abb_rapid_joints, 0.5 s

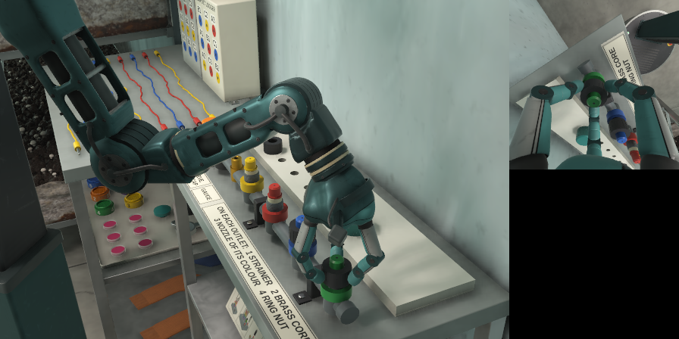R joints 87 18 101 -14 -82 -160, 76 -447 950, 0 0 -100, 33 94 0, 37, tips 0 -27 152, 23 13 152, -23 13 152. Torso joints 766. Base. Camera -560 -566 1468, 82 30 -48, 32 -95 -5
MoveAbsJ [87.0,17.5,101.4,-14.4,-81.6,-160.3], vmax, fine, tool0;
g_MoveTo 37.5;
Set_thumb [0.0,-27.4,152.2];
Set_index [23.3,13.4,151.9];
Set_middle [-23.3,13.4,151.9];
Set_torso [765.7];
Set_base [0.0,0.0,0.0];

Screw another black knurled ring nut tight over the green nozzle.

MoveAbsJ [84.4,19.2,98.6,-26.1,-86.9,-142.5], vmax, fine, tool0;
g_MoveTo 18.3;
Set_thumb [0.0,0.8,137.7];
Set_index [-10.2,-5.7,130.0];
Set_middle [9.6,-5.6,130.0];
Set_base [0.1,0.0,0.0];
